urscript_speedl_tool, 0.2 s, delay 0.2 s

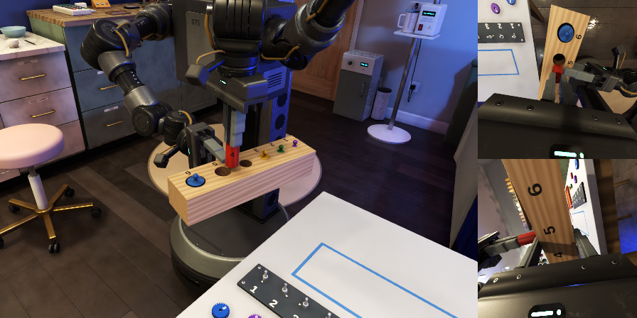R -17 371 576, 55 4 -83, 3 100 7, 61. L -1 276 543, -2 100 4, -57 -4 82, 9. Camera 482, 2 51 86, 100 -3 0

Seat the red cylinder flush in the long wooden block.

speedl(in_tool([0.000, 0.000, 0.000, 0.00, 0.00, 0.00]), a=5) # right
rq_move(139) # right
speedl(in_tool([-0.021, -0.002, 0.006, 0.00, 0.00, 0.00]), a=5) # left
rq_move(236) # left
